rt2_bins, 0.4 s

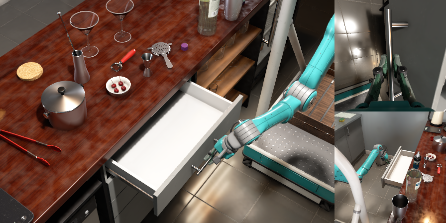R 978 -196 795, 19 -46 -87, 0 -88 47, 11. Camera 1880 253 2187, -54 -39 -75, -59 81 0

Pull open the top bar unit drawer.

0 128 141 128 127 128 128 181
